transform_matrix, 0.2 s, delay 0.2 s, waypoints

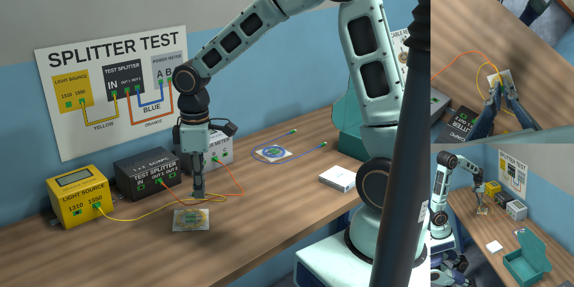R 384 224 100, 0 1 -100, -86 51 0, 8. Base. Camera -343 555 617, 79 -41 -45, -48 -88 -4
matrix: -0.513 -0.859 -0.001 0.384 -0.859 0.513 0.006 0.224 -0.005 0.004 -1.000 0.100; gripper: 0.008
base: 0.000 0.000 0.000

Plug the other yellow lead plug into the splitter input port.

matrix: -0.928 -0.371 0.007 0.407 -0.371 0.928 0.009 0.245 -0.010 0.005 -1.000 0.100; gripper: 0.000
base: 0.000 0.000 -0.001
